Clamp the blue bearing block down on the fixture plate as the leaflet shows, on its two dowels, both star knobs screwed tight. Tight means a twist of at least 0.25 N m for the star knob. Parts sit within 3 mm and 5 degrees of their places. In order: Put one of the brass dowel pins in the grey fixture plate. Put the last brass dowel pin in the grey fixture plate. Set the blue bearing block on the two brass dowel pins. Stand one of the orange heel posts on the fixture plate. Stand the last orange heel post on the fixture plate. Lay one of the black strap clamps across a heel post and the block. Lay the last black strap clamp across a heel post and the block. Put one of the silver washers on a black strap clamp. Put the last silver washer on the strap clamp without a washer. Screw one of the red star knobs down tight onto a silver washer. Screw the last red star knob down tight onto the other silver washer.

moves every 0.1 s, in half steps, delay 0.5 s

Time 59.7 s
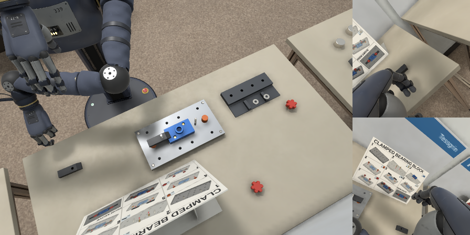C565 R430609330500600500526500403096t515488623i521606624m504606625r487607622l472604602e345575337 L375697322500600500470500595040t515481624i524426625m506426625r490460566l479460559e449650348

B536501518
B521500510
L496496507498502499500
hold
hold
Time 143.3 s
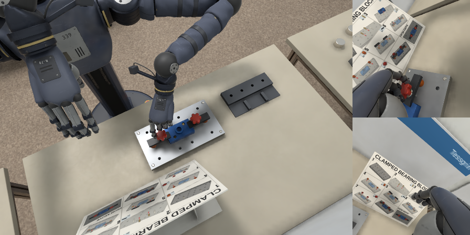C565 R450609305500600500535500406096t515488623i521606624m504606625r487607622l472604602e364575305 L480688329500600500525500597056t515498624i517398624m507457574r490460566l479461559e539637413

L501500433i499496500
L500498448
L499498476
hold
hold
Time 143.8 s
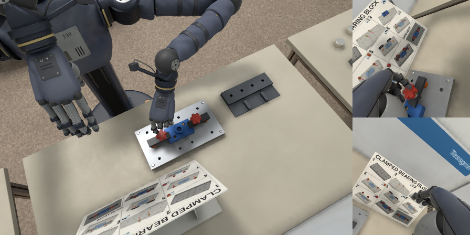C565 R450609305500600500536500407096t515488623i521606624m504606625r487607622l472604602e364575305 L481683324500600500525500597049t515498624i515413626m507457574r490460566l479461559e539638408

hold
L498508499500518500500t500492500i500505499
L500518500500536500500t500488500i500510499
L502522501498542499500t500490500i500510500
L500520503497538500500t500496500i500504500
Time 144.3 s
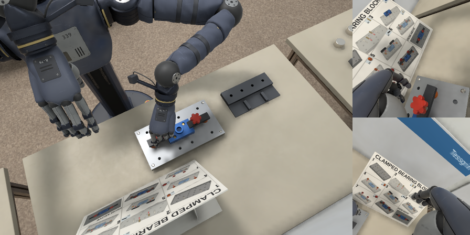C565 R450609305500600500536500407096t515488623i521606624m504606625r487607622l472604602e364575305 L481683317500600500525500597051t515498624i515408626m507457574r490460566l479461559e539640401

L499512502499524502500t500499500i500503500
L500502500t500498500i500504500
Lt501493500i501509500m500500498r500500498l500500498
Lt500499500i500502500m499500500r499500500l500501500
Lt500498500i500503500r500500501l500500501
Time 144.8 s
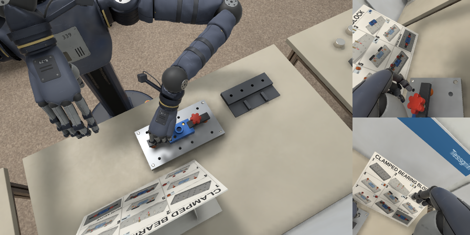C565 R450609305500600500536500407096t515488623i521606624m504606625r487607622l472604602e364575305 L481687317500600500551500586035t515488624i515419625m507457574r490460566l479461559e539641403

Lt500496500i500504500m500500501
Lt500496500i500505500
Lt500495500i500505500
Lt500496500i500505500
Lt500496500
Lt500496500i500499500
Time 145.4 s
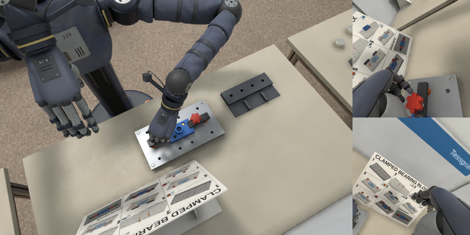C565 R450609305500600500536500407096t515488623i521606624m504606625r487607622l472604602e364575305 L481688317500600499554500584027t515483624i515426625m506457574r490460566l479461560e539641403

Lt500495500i500499500
Lt500495500
Lt500495500
Lt500492498i501510498m500500499r500500499l500500499
Lt501486496i502517496m500500497r500500497l500500497
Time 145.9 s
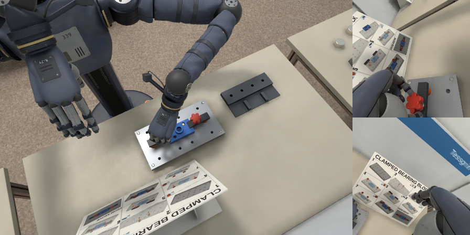C565 R450609305500600500536500407096t515488623i521606624m504606625r487607622l472604602e364575305 L481688317500600499554501584019t515477624i515430626m506457574r490460566l479461560e539641403

L498500499500504500500t501486496l501500497e501494498
L497500500500524500500t501484496i502516496m500500497r500500497e501494493
L499500502500544500500t501481494i502519494m500500497r500500497l501499498
L499500502500552500500t501478493i503522493m500500497l500500498
L497500500500554500500t501475491i504525491m500500497r500500497l500500498
L497500500500556500500t501472490i505528490m500500497r500500497l500500498
L497500500500556500500t502469488i506531488m500500497l500499498
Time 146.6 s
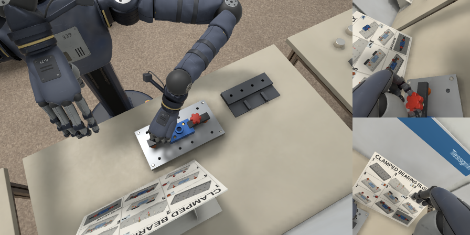C565 R450609305500600500536500407096t515488623i521606624m504606625r487607622l472604602e364575305 L481688317500600500557500582014t516473624i515431625m507457571r490460564l479461557e539640402

L497498500501556498500t502468487i506532487m500500497r499499497l500499498
L497500503501556498500l500499498
L497500503502556501500t499468486m500499498
L496500505502552501500e487504453
L498498506501540498500t497467487i506533487m500499499r500499499l500499499
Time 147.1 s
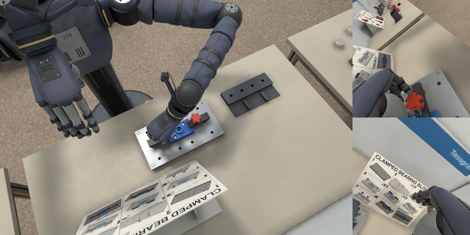C565 R450609305500600500536500407096t515488623i521606624m504606625r487607622l472604602e364575305 L481688316500600499590501544013t517472624i515432625m507457566r491460559l479460554e538642395

L498498506501528498500
L498500506501522498500
L498500506500520500500t495466486i506534486r500498499
L498500506500520500500
L500500503500496500500
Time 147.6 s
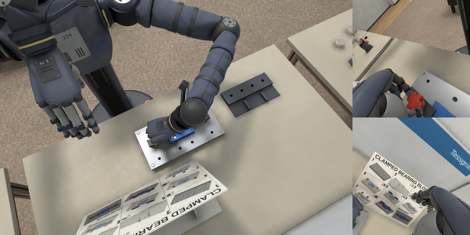C565 R450609304500600500536500407096t515488623i521606624m504606625r487607622l472604602e364575305 L481688316499600500600501497013t520471624i515432625m507456563r490459557l478459552e535644383

hold
hold
L499500502t495466486i506535485
hold
Lt496477492i504524492
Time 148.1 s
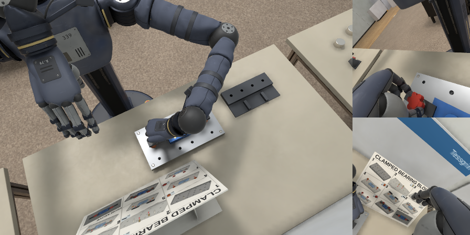C565 R450609304500600500536500407096t515488623i521606624m504606625r487607622l472604602e364575305 L481688316499600500598501481013t521472624i515433625m507455563r490457556l478458551e534645381

L499498502t499494499i501506499
L499496502t500501500i500499500
L499494502t500502500i500498500
L499490502t499502500i500497500
L502480501t499505500i501496500m500500501r500501501l500500501
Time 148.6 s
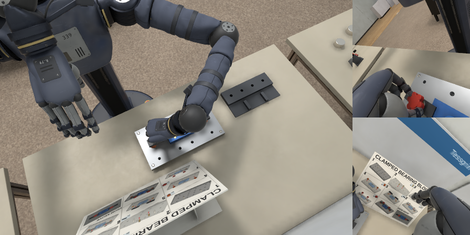C565 R450609305500600500536500407096t515488623i521606624m504606625r487607622l472604602e364575305 L481688316499600500599501486013t519472624i515433626m507455563r490457556l478458551e535645381

L505472504500496500500t497512499i501489499m500501505r500502504l501502503
L514464509501486498500t497510499i501492499m500502507l501503504
L529458519501474498500t497505500i500496500m500501507r500502506l500501503
L548454530500458500500m500500506r500500504l500501502
L559452539498446499500r500500504l500500502
L563456543500442500500m500500503r500500502
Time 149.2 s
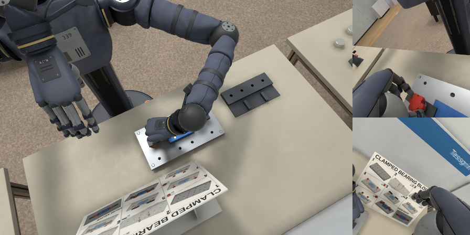C565 R450609305500600500536500407096t515488623i521606624m504606625r487607622l472604602e364575305 L481684316499600500599501486021t519478625i515428626m507455563r490457556l478458551e535644381

L563462543500444500500r500500502l500500502
L557468538501448498500t499500500r500500502
L550472531501454498500l500500502
L539478525500464500500r500501501
L529486519500474500500
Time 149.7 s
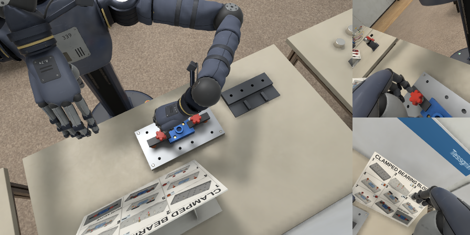C565 R450609305500600500536500407096t515488623i521606624m504606625r487607622l472604602e364575305 L493672324500600499597500523031t516485625i515421626m507457573r490459563l478461556e539637403

L518492513501482498500l501500501
L512496507501490498500
hold
L500498500
hold
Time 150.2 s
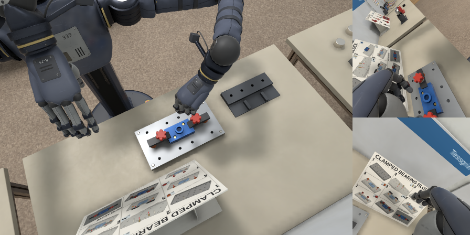C565 R450609305500600500536500407096t515488623i521606624m504606625r487607622l472604602e364575305 L506665333501600500579500561031t515485625i515421626m507457574r490460566l478461559e538631422

hold
L500500500
hold
hold
hold
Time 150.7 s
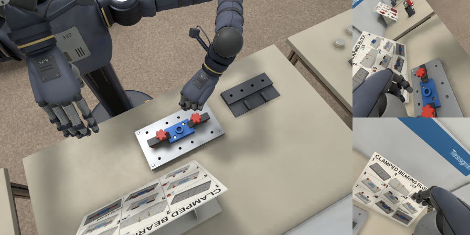C565 R450609305500600500536500407096t515488623i521606624m504606625r487607622l472604602e364575305 L509664334501600500575499566031t515485625i515421626m507457574r490460566l479461559e538630424

hold
hold
hold
hold
hold
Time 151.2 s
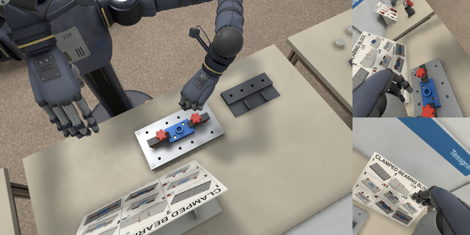C565 R450609305500600500536500407096t515488623i521606624m504606625r487607622l472604602e364575305 L509664334501600500575499566031t515485625i515421626m507457574r490460566l479461559e538630424

done
